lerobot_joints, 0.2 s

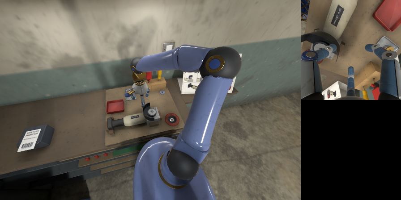R joints -135 -32 -107 112 -35 62 42, 458 79 141, 1 1 -100, 100 2 1, 81, tips 0 -49 147, 42 24 147, -42 24 146. Torso joints 577. Base. Head -14 52. Camera 13 132 695, 60 -15 -78, -25 -97 0
{"j1.pos": -134.7, "j2.pos": -32.5, "j3.pos": -107.4, "j4.pos": 111.8, "j5.pos": -35.4, "j6.pos": 61.6, "j7.pos": 41.5, "grip.pos": 57, "thumb_x.pos": 0.0, "thumb_y.pos": -48.8, "thumb_z.pos": 146.5, "index_x.pos": 42.0, "index_y.pos": 24.5, "index_z.pos": 146.7, "middle_x.pos": -42.0, "middle_y.pos": 24.5, "middle_z.pos": 146.4, "t1.pos": 576.6, "forward.pos": 0.0, "left.pos": 0.0, "turn_left.pos": 0.0, "pan.pos": -14.3, "tilt.pos": 51.6}

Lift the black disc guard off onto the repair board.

{"j1.pos": -126.9, "j2.pos": -26.3, "j3.pos": -103.1, "j4.pos": 117.0, "j5.pos": -29.6, "j6.pos": 59.6, "j7.pos": 46.2, "grip.pos": 62, "thumb_x.pos": 0.0, "thumb_y.pos": -53.6, "thumb_z.pos": 146.5, "index_x.pos": 46.2, "index_y.pos": 26.6, "index_z.pos": 146.8, "middle_x.pos": -46.2, "middle_y.pos": 26.6, "middle_z.pos": 146.4, "t1.pos": 576.7, "forward.pos": 0.1, "left.pos": -0.1, "turn_left.pos": 0.0, "pan.pos": -14.4, "tilt.pos": 51.6}
